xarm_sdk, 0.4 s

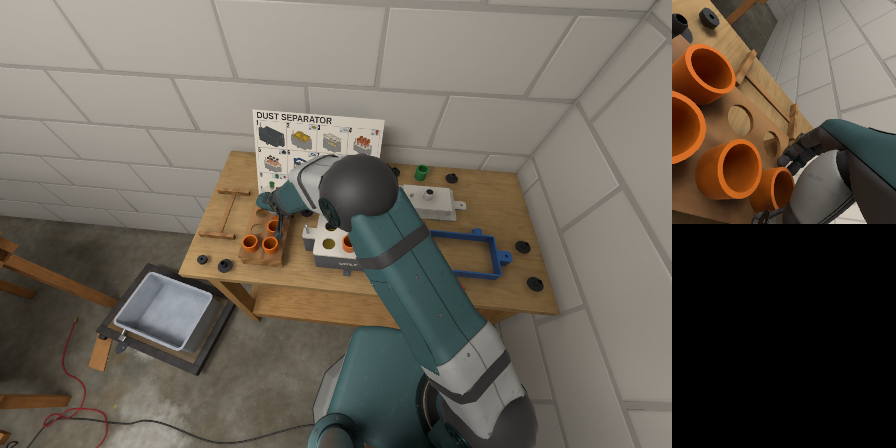R 412 552 84, 33 -5 -94, 14 99 0, 55, tips 16 12 125, 21 81 126, 4 82 126. Base. Head 21 58. Camera 4 198 826, 49 19 -85, 35 -94 0
arm.set_servo_cartesian([412.5, 551.5, 84.0, 180.0, 19.8, 171.9])
arm.set_gripper_position(488)
arm.move_thumb(15.6, 11.5, 124.7)
arm.move_index(21.1, 81.5, 125.5)
arm.move_middle(4.1, 81.7, 125.5)
base.move(0.0, 0.0, 0.0)
head.move(20.6, 58.3)

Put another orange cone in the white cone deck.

arm.set_servo_cartesian([412.4, 551.4, 84.3, 180.0, 19.8, 171.9])
arm.set_gripper_position(374)
arm.move_thumb(14.6, 17.5, 124.7)
arm.move_index(21.1, 73.4, 125.6)
arm.move_middle(4.1, 73.3, 125.5)
